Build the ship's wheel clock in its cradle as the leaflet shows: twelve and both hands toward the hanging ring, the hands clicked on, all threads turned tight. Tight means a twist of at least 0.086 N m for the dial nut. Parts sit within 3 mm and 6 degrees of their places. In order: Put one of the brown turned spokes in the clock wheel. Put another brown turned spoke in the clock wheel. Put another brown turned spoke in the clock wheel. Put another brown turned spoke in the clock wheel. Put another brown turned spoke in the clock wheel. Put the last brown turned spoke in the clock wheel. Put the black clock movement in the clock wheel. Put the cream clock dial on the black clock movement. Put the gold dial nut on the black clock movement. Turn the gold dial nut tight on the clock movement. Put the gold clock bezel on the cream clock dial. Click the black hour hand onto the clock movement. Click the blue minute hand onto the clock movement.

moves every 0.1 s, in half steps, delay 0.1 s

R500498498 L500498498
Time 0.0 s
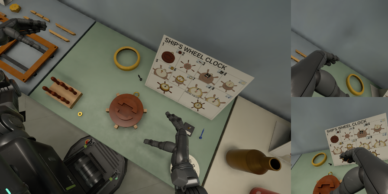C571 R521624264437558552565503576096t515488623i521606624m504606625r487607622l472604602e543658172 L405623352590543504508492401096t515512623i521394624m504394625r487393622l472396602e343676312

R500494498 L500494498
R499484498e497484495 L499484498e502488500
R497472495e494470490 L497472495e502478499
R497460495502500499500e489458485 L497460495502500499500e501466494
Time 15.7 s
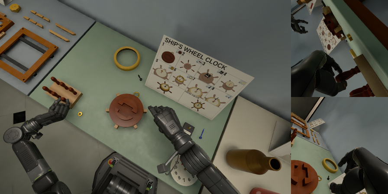C571 R519646279470582549456443569029t515516624i515577626m506544574r490540566l478539560e597624182 L412677301516515598401500516008t516470625i515437626m506456575r490460566l478461560e428664201

Lt499500500i500501500
Lt500495498i501505498m500500499r500500499l500500499
Lt501491497i501509497m500500497r500500497l501500497
Lt501488496i501511496
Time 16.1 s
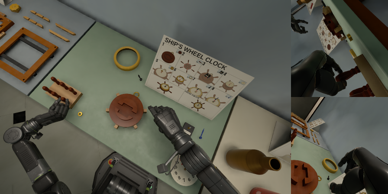C571 R519646279470582549456443569029t515516624i515577626m506544574r490540566l478539560e597624182 L412677301516515598401500516006t515468624i515438625m506456573r490460564l479461558e428664201

L500494500t501489497m500500497r500500497l501499497
L500476500i502511497m500500497r500500497l501500497
L500458500m500500497r500500497l500500498
L502448500m500500497r500500497l500500498
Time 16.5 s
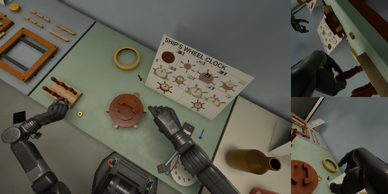C571 R519646280470582549456443569029t515516624i515577626m506544574r490540566l478539560e597624182 L412673301516515598401500516006t515468624i516439625m506456570r490460561l479461555e428663201

L501448502498500501500
L508460508485506501500m500500497r500499497l500499498
L514476518473512500500
L517482523467514500500m500500497l500499498
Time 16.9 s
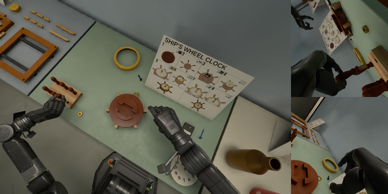C571 R519646279470582549456442569029t515516624i515577626m506544574r490540566l478539560e597624182 L414665304521528594402503522006t515468624i516439625m506456566r491459558l479459553e423663203

L519482523465514502500m500500497r499499498e442490535
L521484522464512503500e435486531
L523486522464512503500e441484539
L527488525465512502500m500499499r500498499l500499499e454482551
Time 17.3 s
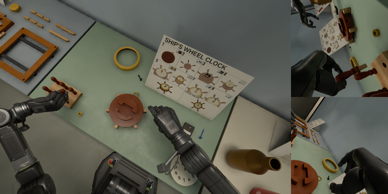C571 R519646280470582549456443569029t515516624i515577626m506544574r490540566l478539560e597624182 L418663308528549583404507528006t515468624i516439625m506456564r490459556l478459552e411660211

L531488526465510502500e465482559
L534492527465510502500
L536494528464510503500
L540494529464508503500
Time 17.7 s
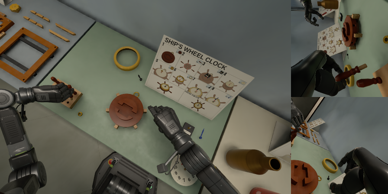C571 R519646280470582549456443569029t515516624i515577626m506544574r490540566l478539560e597624182 L426663314533571562407514533006t515468624i516439625m506455563r490457556l478458551e404656224

L545496528464506505500
L550500529464504505500
L554502532463502507500e500472568
L562508532463500507500e498468567
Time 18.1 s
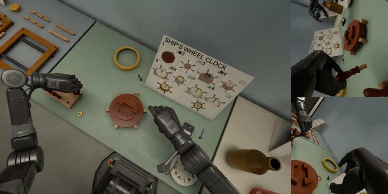C571 R519646280470582549456443569029t515516624i515577626m506544574r490540566l478539560e597624182 L437664320530587539407519531006t515468624i516439625m506455563r490457556l478458551e403651239

L566512533465498510500
L574518535465496510500
L580520534467496510500
L586526534468492513500
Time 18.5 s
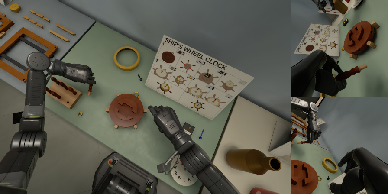C571 R519646280470582549456443569029t515516624i515577626m506544574r490540566l478539560e597624182 L450669326524596517405519524006t515468624i516439625m506455563r490457556l478458551e409645254

L592530535471490516500
L597534534473488518500
L597538532475486518500
L598540530479484519500
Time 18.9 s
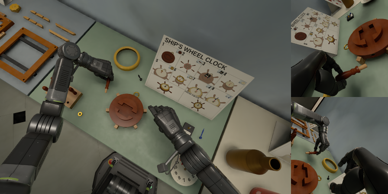C571 R519646280470582549456443569029t515516624i515577626m506544574r490540566l478539560e597624182 L472678334509600495401509511006t515468624i516439625m506455563r490457556l478458551e425639267

L596542528483484520500t502489497
L587540522487486517500
L575536513490488514500
L546522499496492509500
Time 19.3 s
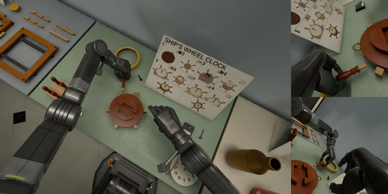C571 R519646280470582549456443569029t515516624i515577626m506544574r490540566l478539560e597624182 L487686338498599485400498502006t516468624i516439625m506455563r490457556l478458551e443628276

L516508485
L499502485
hold
hold
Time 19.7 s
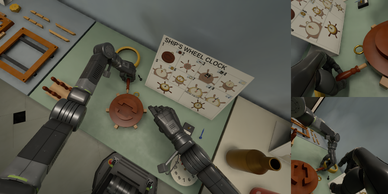C571 R519646280470582549456443569029t515516624i515577626m506544574r490540566l478539560e597624181 L489687336497599485400497500006t516468624i516439625m506455563r490457556l478458551e443630274

hold
hold
hold
L499496496
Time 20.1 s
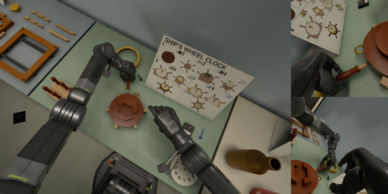C571 R519646280470582549456443569029t515516624i515577626m506544574r490540566l478539560e597624181 L489687336497599485400497500006t516468624i516439625m506455563r490457556l478458551e443630274

L498496493
hold
hold
hold
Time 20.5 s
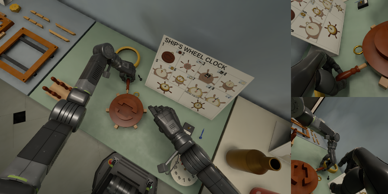C571 R519646280470582549456443569029t515516624i515577626m506544574r490540566l478539560e597624181 L489687335497599485400497500006t516468624i516439625m506455563r490457556l478458551e443631274

L497498497498496500500
L495498495496492501500
L495498495
L497496497500498500500
hold
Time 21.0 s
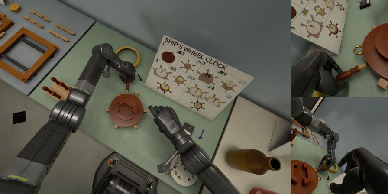C571 R519646280470582549456443569029t515516624i515577626m506544574r490540566l478539560e597624181 L488687335497599483400496497006t516468624i516439625m506455563r490457556l478458551e442632273

L500498498
hold
hold
L501498496502498500500
L502498492
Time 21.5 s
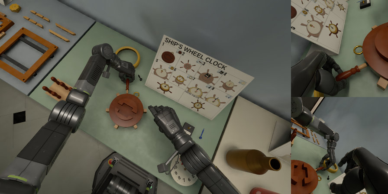C571 R519646280470582549456443569029t515516624i515577626m506544574r490540566l478539560e597624181 L488687335497599484400496496006t516468624i516439625m506455563r490457556l478458551e442632273

L500498490
L499496485
L500496484
L499498487
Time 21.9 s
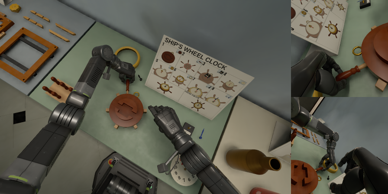C571 R519646280470582549456443569029t515516624i515577626m506544574r490540566l478539560e597624181 L489687333497599484400496496006t516468624i516439625m506455563r490457556l478458551e440635270

L500498494
hold
hold
L500498492
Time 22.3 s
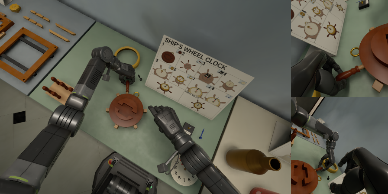C571 R519646280470582549456443569029t515516624i515577626m506544574r490540566l478539560e597624181 L489687332497599484400496496006t516468624i516439625m506455563r490457556l478458551e440636270

L500498484
L499498479
L500498482t501492498i501508497
L501496488t500497499i500503499
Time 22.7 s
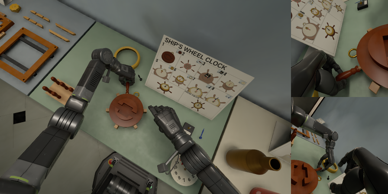C571 R519646280470582549456443569029t515516624i515577626m506544574r490540566l478539560e597624181 L489687329497599484400496496006t516468624i516439625m506455563r490457556l478458551e438639267

Lt500501500i500499500
Li500499500
Lt501502500i500498500
Lt501502500i500498500
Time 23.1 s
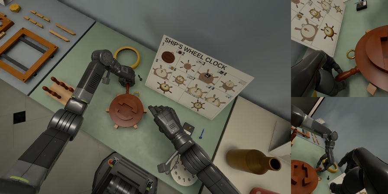C571 R519646280470582549456443569029t515516624i515577626m506544574r490540566l478539560e597624182 L489687328497599484400496496009t515470624i516437625m506455563r490457556l478458551e438639267

Lt500504500i500496500
Lm500500502r500501502l500501501
Lm500502507r500502506l501502505
Lm500502507r500501505l500502504
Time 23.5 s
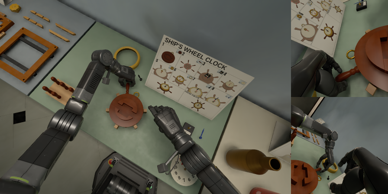C571 R519646280470582549456443569029t515516624i515577626m506544574r490540566l478539560e597624181 L489687328497599484400496496014t516474624i516433625m506456566r490458558l478459552e438639267

Lm500501507r500501503l501502504
Lt499501500i499500500m500500505r500500502l501502503
Lm500500502r500500502l501501503
Lm500500502r500500502
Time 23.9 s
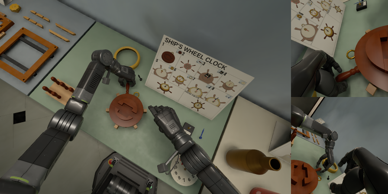C571 R519646280470582549456443569029t515516624i515577626m506544574r490540566l478539560e597624182 L489687328497599484400496496015t515474624i515432625m507457573r490459562l479462557e438639267

Lr500500502
L498492500t500503500i500497500r500500502l500500501
L497458503504500501500t500504500i500496500r500500502
L492426506510500500500l500499501
L480434499522500503500i500498500r500501501
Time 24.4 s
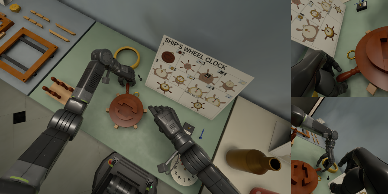C571 R519646280469582549456443569029t515516624i515577626m506544574r490540566l478539560e597624182 L488679330497599488400496496020t515478624i515429626m507457574r490459565l479461559e437639267

L468464488530500505500
L462482480533500506500
L458484479536500505500e450538451
L452484478536500505500
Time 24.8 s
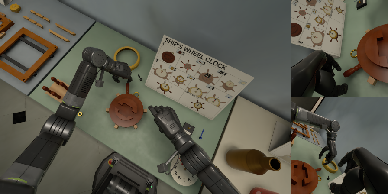C571 R519646280469582549456443569029t515516624i515577626m506544574r490540566l478539560e597624182 L480674328493599512400494494021t515478624i515428626m507457574r490460566l479461559e426646259

L448486477536498505500
L443486473534498504500
L437488472534498504500
L431490471536496505500
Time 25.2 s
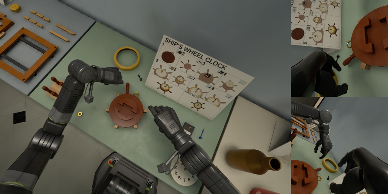C571 R519646280469582549456443569029t515516624i515577626m506544574r490540566l478539560e597624182 L470671324490594534401493491021t515478624i515428626m507457574r490460566l479461559e413652246

L426492465536496503500e434516409
L418492463534496502500e438510400
L413494460534494502500
L409496459534494502500
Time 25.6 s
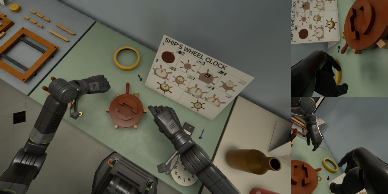C571 R519646280469582549456443569029t515516624i515577626m506544574r490540566l478539560e597624182 L453669318487581557401494486021t515478624i515428626m507457574r490460566l479461559e399654224

L407498458533494500500
L405498458531492499500e459480376
L407502460529492499500e467474385
L418508472525494500500e471468410
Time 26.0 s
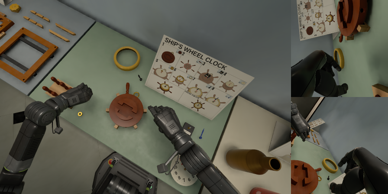C571 R519646279470582549456443569029t515516624i515577626m506544574r490540566l478539560e597624182 L430668309483564575402499480021t515478624i515428626m507457574r490460566l479461559e389649199

L435516486518496500500
L461522507510496500500
L485526521
L498516518
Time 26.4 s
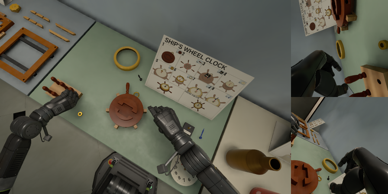C571 R519646279470582549456442569029t515516624i515577626m506544574r490540566l478539560e597624182 L421671308482557580403500477021t515478624i515428626m507457574r490460566l479461559e385645193

L502506507
L502500500
hold
hold
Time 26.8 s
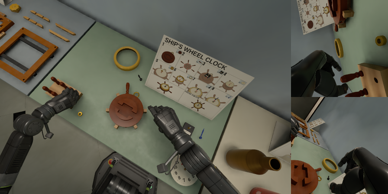C571 R519646279470582549456443569029t515516624i515577626m506544574r490540566l478539560e597624182 L421673310481557580403500477021t515478624i515428626m507457574r490460566l479461559e385645194

hold
hold
L503500503
hold
hold
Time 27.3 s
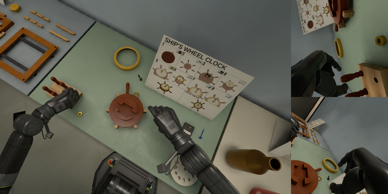C571 R519646279470582549456443569029t515516624i515577626m506544574r490540566l478539560e597624182 L421673310481557580403500477021t515478624i515428626m507457574r490460566l479461559e385646194

hold
L500504508
L498510516
L499514522
L499514520
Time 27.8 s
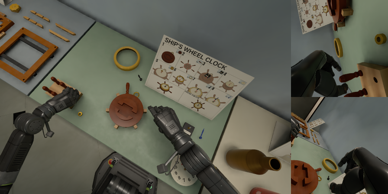C571 R519646279470582549456443569029t515516624i515577626m506544574r490540566l478539560e597624182 L420675313481557580403500477021t515478624i515428626m507457574r490460566l479461559e385646197

L499508512
hold
hold
Lt500498500i500503500
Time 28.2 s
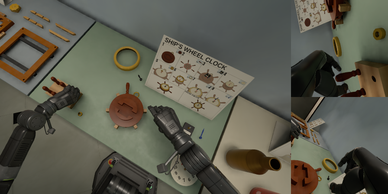C571 R519646279470582549456443569029t515516624i515577626m506544574r490540566l478539560e597624182 L420676315482557580403500477021t515478624i515428626m507457574r490460566l479461559e385646199

Lt500495500i500506500
hold
Lt500496500i500506500
Lt500497500i500506500
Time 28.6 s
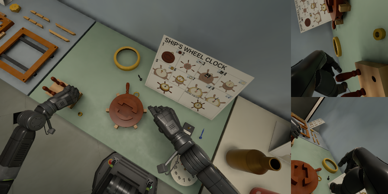C571 R519646280470582549456443569029t515516624i515577626m506544574r490540566l478539560e597624182 L420676315481557580403500477012t515473624i515435626m507457574r490460566l479461559e385646199

Lt500497500i500506500
Lt500497500i501506500
Lt500496500i501506500
Lt500499500i500503499
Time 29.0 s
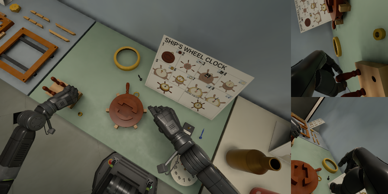C571 R519646279470582549456443569029t515516624i515577626m506544574r490540566l478539560e597624182 L420676315481557580403500477008t515471625i516440626m507457574r490460566l479461559e385646199

Lt501495499i501506498m500500499r500500499l500500499
Lt501490497i502510496m500500497r500500497l500500497
Lt501488496i502511496l501500497
L502496500t501487496i502512496m500500497r500500497
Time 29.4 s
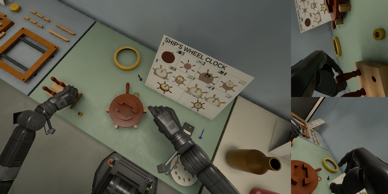C571 R519646280470582549456443569029t515516624i515577626m506544574r490540566l478539560e597624182 L420676315481557580403500477007t515470624i516441625m507457572r490460563l479461557e385646199

L502478500t501488497m500500497r500500497l501499498
L502456500m500500497l500500498e498500501
L502448499m500500497r500500497l500500498e497498503
L502448499498500500500m500500497r500500497l500500498e494498509
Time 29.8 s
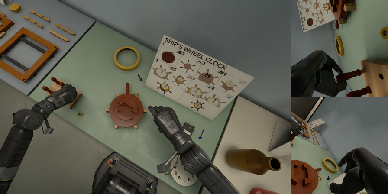C571 R519646280470582549456443569029t515516624i515577626m506544574r490540566l478539560e597624182 L420670315482557580403500477007t515470624i516441625m507457568r490460560l479460554e384646199

L506460501488500491500e493496519
L512476503478498482500m500500497r500499498l500499498e495498530
L516484504473496477500
L518488502473494475500
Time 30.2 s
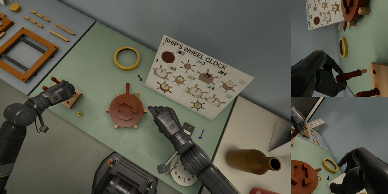C571 R519646280470582549456443569029t515516624i515577626m506544574r490540566l478539560e597624182 L422664315488569571403508475007t515470624i516441625m507456565r491459558l479459552e383645205

L518488502473494475500m500499498r499499499l500499499
L518492502473494475500
L518496502473494475500
L518500502473494475500t502488497r500498499
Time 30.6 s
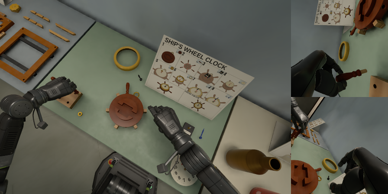C571 R519646280470582549456443569029t515516624i515577626m506544574r490540566l478539560e597624182 L426663315501584554408522467007t515470624i516441625m507455563r490459557l478458551e383645211

L519502505473494475500
L519504505473494475500
L522508503476494473500
L522510501476492473500
